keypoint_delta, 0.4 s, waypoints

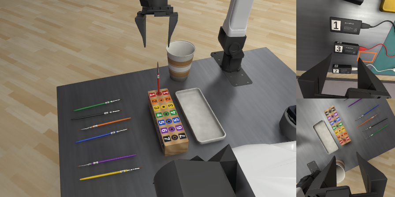R 14 379 611, 0 94 -34, -100 3 6, 60. L 69 442 83, -3 100 -3, 17 -2 -99, 75. Camera 1360, -2 69 72, 100 2 0

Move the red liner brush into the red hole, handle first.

done
